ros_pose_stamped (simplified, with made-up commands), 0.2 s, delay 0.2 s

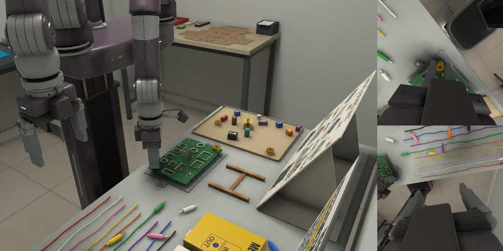R 299 -428 244, 0 1 -100, 0 -100 -1, 94. L 296 -153 40, 0 0 -100, -61 79 0, 22. Base. Camera 833 -739 606, -50 71 -50, 82 57 -2
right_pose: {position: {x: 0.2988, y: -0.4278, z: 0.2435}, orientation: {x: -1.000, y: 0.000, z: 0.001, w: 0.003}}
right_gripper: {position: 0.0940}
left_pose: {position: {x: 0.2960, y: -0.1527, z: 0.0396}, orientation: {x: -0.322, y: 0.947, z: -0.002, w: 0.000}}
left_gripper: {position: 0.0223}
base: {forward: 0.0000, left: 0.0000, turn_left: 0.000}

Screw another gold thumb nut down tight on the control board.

right_pose: {position: {x: 0.2990, y: -0.4279, z: 0.2434}, orientation: {x: -1.000, y: 0.000, z: 0.001, w: 0.003}}
left_pose: {position: {x: 0.2957, y: -0.1534, z: 0.0416}, orientation: {x: -0.327, y: 0.945, z: -0.001, w: 0.000}}
left_gripper: {position: 0.0353}
base: {forward: -0.0001, left: 0.0000, turn_left: 0.000}
